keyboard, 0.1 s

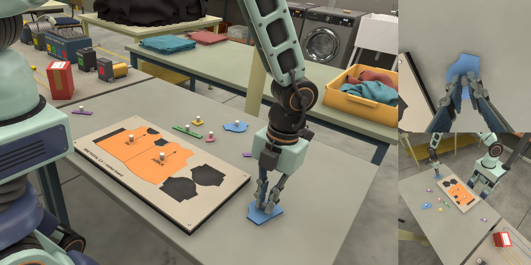R 187 481 495, 0 100 0, 75 0 -66, 12. Base. Camera 498, 4 52 85, 100 -7 0

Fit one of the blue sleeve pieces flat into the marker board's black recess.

> r6 x12
